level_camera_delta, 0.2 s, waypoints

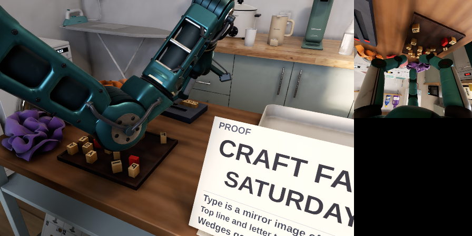R -21 246 596, -53 83 16, -53 -18 -83, 33, tips 0 -25 152, 21 12 152, -22 12 152. Base. Camera 406, 1 47 88, 100 -2 0

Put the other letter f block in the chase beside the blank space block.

R500527501500500500499i500500500m500500500 B500500500
